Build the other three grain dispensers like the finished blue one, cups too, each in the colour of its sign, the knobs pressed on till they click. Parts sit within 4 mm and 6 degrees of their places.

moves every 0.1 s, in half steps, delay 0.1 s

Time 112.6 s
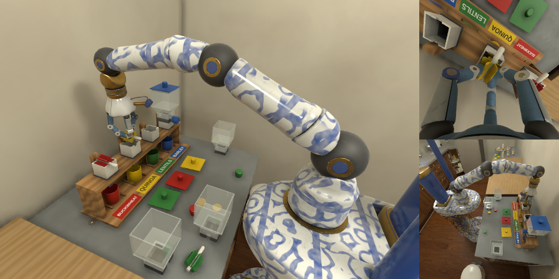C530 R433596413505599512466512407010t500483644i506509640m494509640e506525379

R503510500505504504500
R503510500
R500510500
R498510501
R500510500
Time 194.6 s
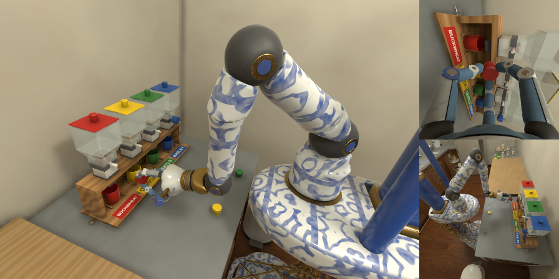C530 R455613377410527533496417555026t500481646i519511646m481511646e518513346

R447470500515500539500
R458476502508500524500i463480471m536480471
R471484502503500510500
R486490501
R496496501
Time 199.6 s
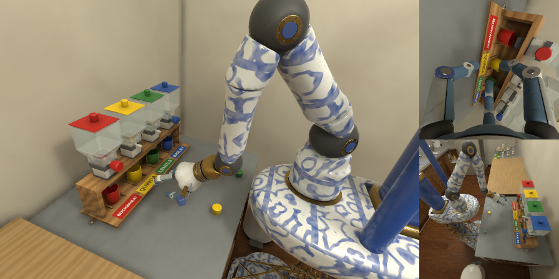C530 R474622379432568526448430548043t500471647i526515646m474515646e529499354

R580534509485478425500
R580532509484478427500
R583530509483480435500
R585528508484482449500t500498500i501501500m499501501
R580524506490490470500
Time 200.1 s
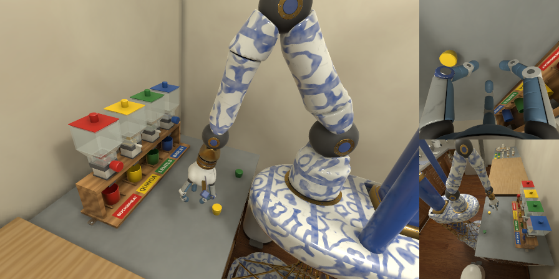C530 R498632380486599505409485539043t500471647i526515646m474515646e533493372

R571520503495496486500t500499500
R551512501i501500500
R530506502
R514502502
hold
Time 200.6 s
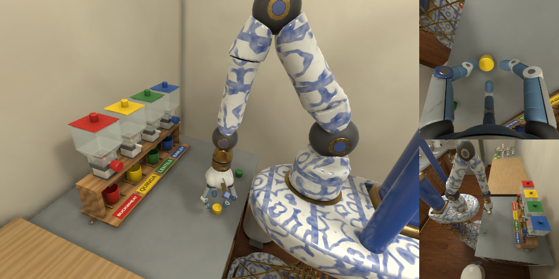C530 R515637381499600500406499535046t500469647i527516647m473516647e532495379

hold
R499500498
R502508499
R502518499
R502526499
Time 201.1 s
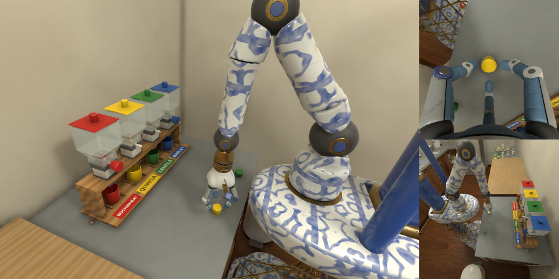C530 R516638380499600499406500535046t500469647i527515647m473516647e532495379

R500528500t500503500i498499500m503498500
R500520500t500509500i493496500m508495500
R502512499t500512500i490494500m511494500
Rt500503499i496498499m505497498
R500502500t500512494i484491492m517490491
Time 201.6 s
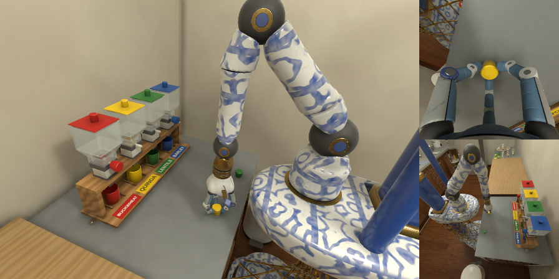C530 R516644380499600499406500535031t500478647i521512647m480512648e526500380

Rt500523487i471484481m529482480
Rt500530482i465480473m536479472
Rt500529483i466481474
R500496500i467481475
R500488500
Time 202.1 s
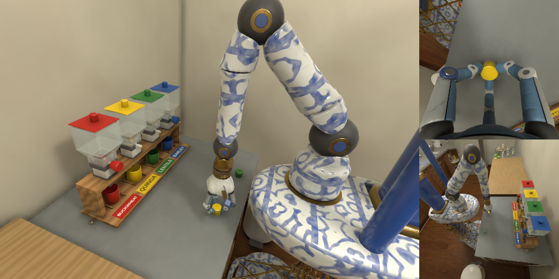C530 R516644380499600499406500535027t500479645i519511645m482511646e526500380

R498478501t500528484
R485462504
R471448508
R447438510
R427434511
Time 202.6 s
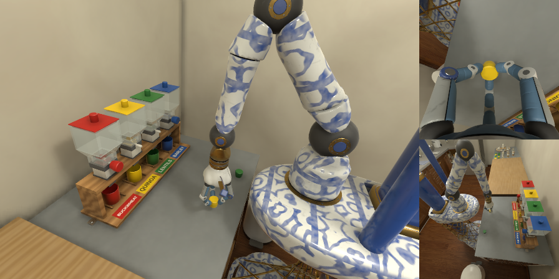C530 R511634381499600499406500535027t500479645i519511645m482511646e533494379

R419434510
R415434508
R413436509m534478473
R415440510
R421448513501500502500
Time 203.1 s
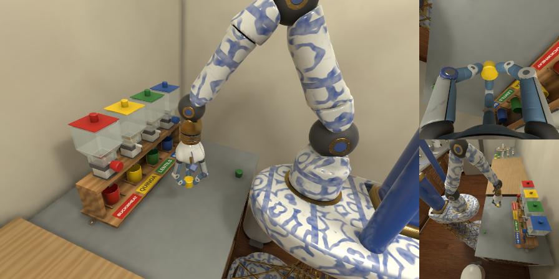C530 R488616384500600499406500535027t500479645i519511645m481511646e539490377

R431460515502500506500
R451474515505500516500
R470484513511500527500
R480490510513500533500
R483494511513500536500
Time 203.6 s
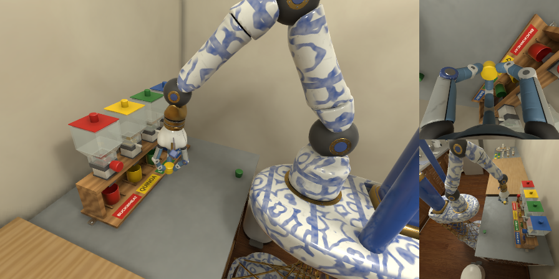C530 R473607388485599505407484534027t500479645i519511645m481511646e540489376

R484496512513500536500
R486496511513500536500
R487496510513500536500
R487498510513500536500
R486498511513500536500
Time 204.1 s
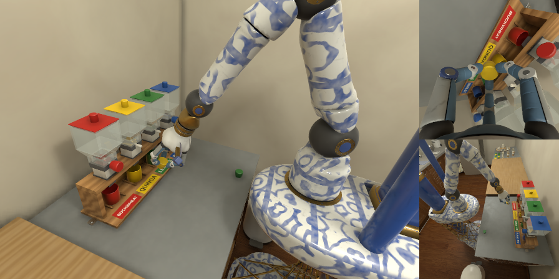C530 R468606392453587516418451530027t500479645i519511645m481511646e545486369

R485500514515500536500
R487502515515502536500
R485500517515502536500
R485502517513500536500
R487504515513500536500
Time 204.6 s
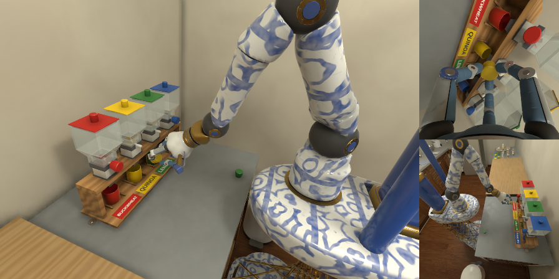C530 R463605396428564526440423523027t500479645i519511645m481511646e538492355

R488504517514500537500
R485502517514500537500m534477472
R485504517513502536500
R485506517513500536500
R485506517515500536500
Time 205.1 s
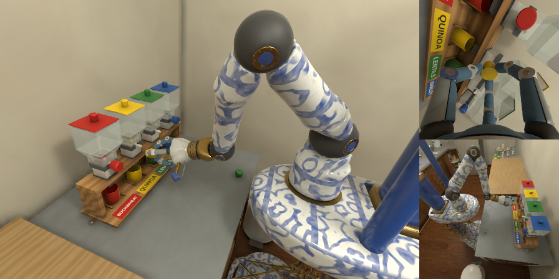C530 R459605401411533533470405512027t500479645i518511645m481510646e522508348

R485506517514500535500
R486506518512500531500
R485506519508500527500e464572503
R486506518506500518500
R491504515505500509500
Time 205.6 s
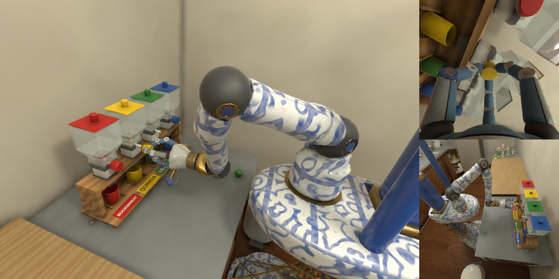C530 R454606406406503535497400501027t500479645i518511645m481510646e508530347

R495502509
hold
hold
hold
R498500501
R494500502
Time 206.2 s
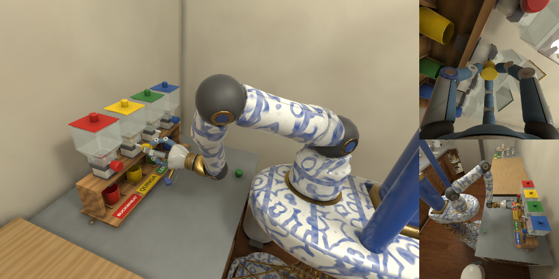C530 R453606407406500535500400500027t500479645i518511645m481510646e507534348

R490500503
R488500504500500503500
R490498503
R490498503500500500500
R490498503
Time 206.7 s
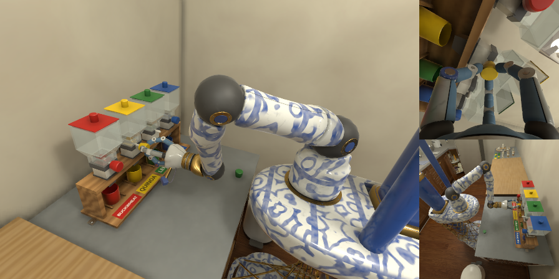C530 R451606408406499535501400500027t500479645i518511645m481510646e506535348

R491500505
R491500505
R491500505
R490500503
R490500503
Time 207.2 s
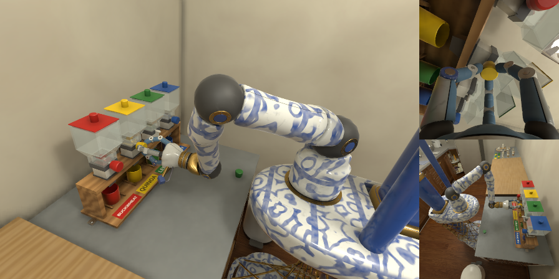C530 R448606409406499535501400500027t500479645i518511645m481510646e506535349

R486500505i468480476
R482500506
R482500506
R498502501i467481475m535480473
hold
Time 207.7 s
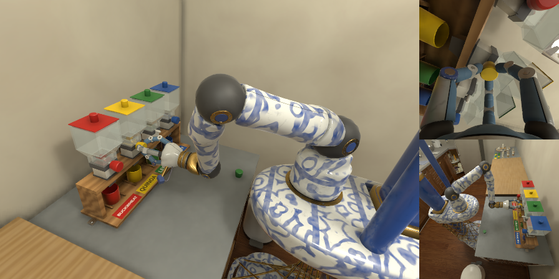C530 R448606409406500535500400500027t500479645i518511645m481510645e506535349

R496500501
hold
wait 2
R498500501t500519491i476486486m525485485
R500500500t500505499i494496498m507496498
R502500499t500499500i500501500m499500500
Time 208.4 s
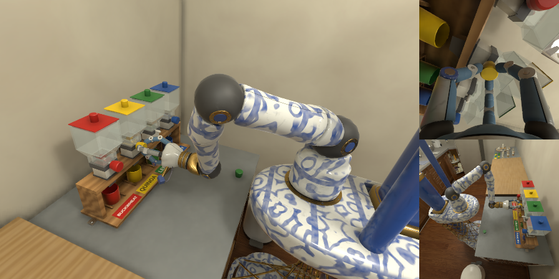C530 R448606409406499535501400500027t500479645i519511645m481511646e506535349

Rt500499500i501501500m499500500
Rt500499499i501501499m499501499
R502500499t500498499i501500499m499501499
R512500496t500497499i503501499m498501499
R522500493500502500500i502501500m498501500
R536506495499504498500t500499500m498501500
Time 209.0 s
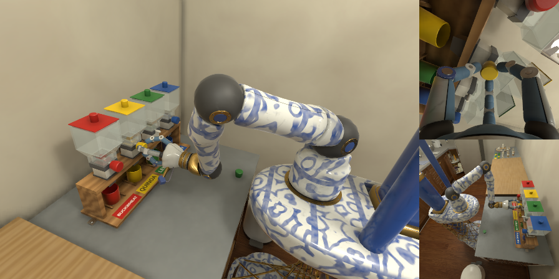C530 R449607409406500535500400500034t500475645i521512645m478513645e506535349

R548516501499508496500t500498501i502501501m498501501
R555532518496512488500t500497501i503502501m498501501
R554546534494516479500t500497501m498501501
R549548538492520471500i502501501
R544542537490520465500t500499501
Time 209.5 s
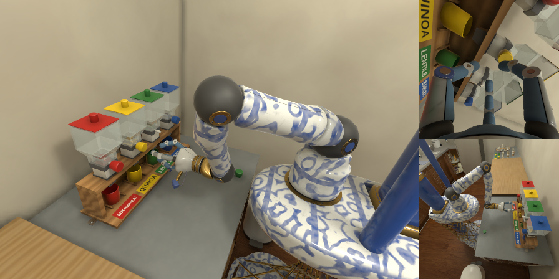C530 R462614412410509543491400503041t500471646i525514646m475514646e506536349

R541538537491518462500
R541538537489518460500
R541536534491518459500
R543534533491514456500
R547532532489512456500e517460519
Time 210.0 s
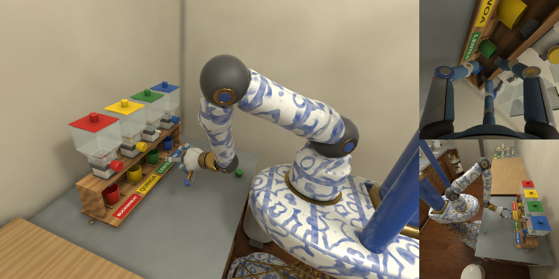C530 R475626422428543555459410516043t500470647i526515646m475515647e509526354

R552528531489510456500
R555524526489506456500
R557520522484504457500
R560514519483502458500
R565508515481500459500
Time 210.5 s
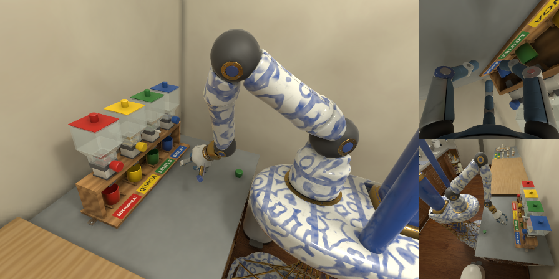C530 R490634429456573553428437528043t500470647i526515646m475515647e513515362

R567504511479498463500
R566502510477496464500
R566500507477496467500
R565498505475496471500
R566498504474496472500
